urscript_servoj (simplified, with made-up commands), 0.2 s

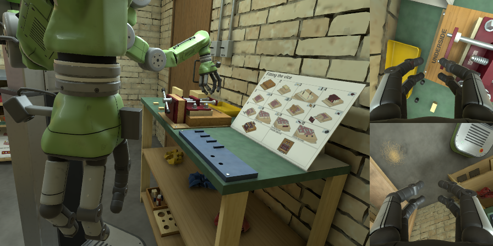R joints 26 -13 77 44 127 139 -9, 469 -384 962, 0 0 -100, -35 94 1, 27, tips 18 -22 147, 18 22 147, -18 22 147, -18 -22 147. L joints 65 -20 72 64 64 -133 49, 318 564 988, 30 6 -95, -47 -86 -20, 31, tips 18 23 146, 18 -23 146, -18 -23 146, -18 23 147. Torso joints 771. Base. Camera 646 -554 1153, -37 88 -29, 91 40 8
right: servoj([0.4524, -0.2207, 1.3379, 0.7719, 2.2133, 2.4297, -0.1649])
right: rq_move(200)
right: set_thumb([0.018, -0.022, 0.147])
right: set_index([0.018, 0.022, 0.147])
right: set_middle([-0.018, 0.022, 0.147])
right: set_ring([-0.018, -0.022, 0.147])
left: servoj([1.1404, -0.3539, 1.2600, 1.1253, 1.1102, -2.3150, 0.8513])
left: rq_move(193)
left: set_thumb([0.018, 0.023, 0.146])
left: set_index([0.018, -0.023, 0.146])
left: set_middle([-0.018, -0.023, 0.146])
left: set_ring([-0.018, 0.023, 0.147])
set_torso([0.771])
set_base([0.000, 0.000, 0.0000])

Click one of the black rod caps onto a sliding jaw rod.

right: servoj([0.4516, -0.2185, 1.3360, 0.7709, 2.2132, 2.4286, -0.1635])
left: servoj([1.3332, -0.3825, 1.1417, 1.2005, 1.1888, -2.0430, 0.7329])
left: rq_move(195)
left: set_index([0.018, -0.023, 0.147])
set_base([0.000, 0.000, -0.0001])
